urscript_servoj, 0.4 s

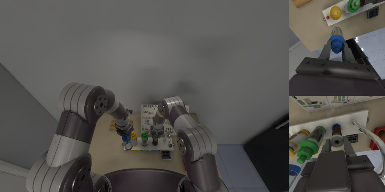R joints -15 48 38 78 0 16 15, 435 -89 167, -1 0 -100, 1 -100 0, 42. L joints -14 8 36 112 1 24 162, 351 117 349, -1 0 -100, -51 -86 1, 36. Torso joints 987. Base. Camera 26 1 1016, 71 1 -70, 1 -100 0
servoj([-0.2628, 0.8459, 0.6545, 1.3637, -0.0026, 0.2829, 0.2587]) # right
rq_move(142) # right
servoj([-0.2400, 0.1447, 0.6232, 1.9605, 0.0116, 0.4175, 2.8329]) # left
rq_move(156) # left
set_torso([0.987])
set_base([0.000, 0.000, 0.0000])

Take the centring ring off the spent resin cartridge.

servoj([-0.2781, 0.7135, 0.6754, 1.4747, -0.0013, 0.2817, 0.2858]) # right
rq_move(169) # right
servoj([-0.2399, 0.1438, 0.6228, 1.9610, 0.0116, 0.4182, 2.8327]) # left
rq_move(255) # left
set_base([0.000, 0.000, -0.0002])
